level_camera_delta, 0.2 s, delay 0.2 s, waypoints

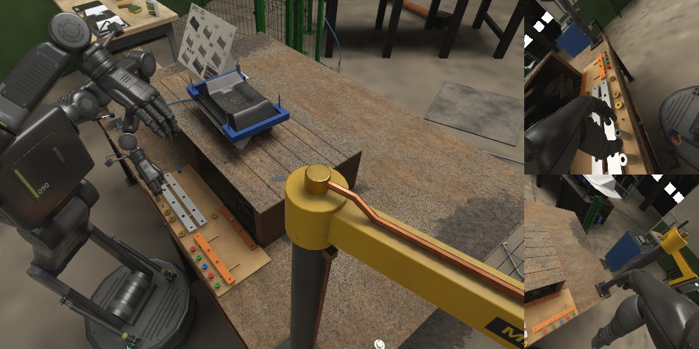R -272 451 595, -1 100 0, 94 0 -33, 96, tips 15 -12 123, 21 106 124, 4 106 125, -13 107 122, -28 104 102. L -503 1019 900, 0 100 0, -73 0 69, 32, tips 15 -23 125, 23 -71 125, 6 -70 126, -10 -41 66, -21 -39 59. Base. Camera 1090, -4 73 69, 100 5 0

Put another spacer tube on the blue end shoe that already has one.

R499500500500500500500 L501513502501501499501t500501500i500500500m500500500l500500500 B500500500
